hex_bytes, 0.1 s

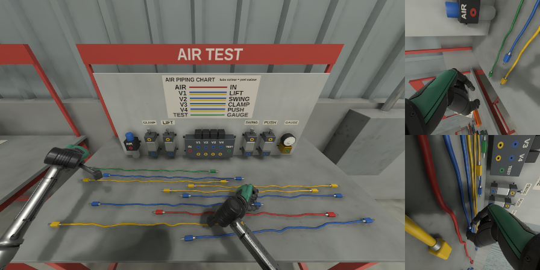R 213 531 307, 77 64 -1, 0 0 100, 1, tips 15 35 124, 16 59 125, 6 44 72, -10 40 64, -21 40 57. L -543 412 401, -76 65 1, -1 0 -100, 13, tips 15 -27 124, 15 -66 125, 6 -44 74, -10 -40 66, -21 -39 59. Base. Head 0 30. Camera 1395, 0 54 84, 100 0 0

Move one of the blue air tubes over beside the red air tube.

779801865800800800FF78008008008008008008008017F28008007F0800800800800800800800800800DD0800800800800800800800800800800800800800800800800800800800800
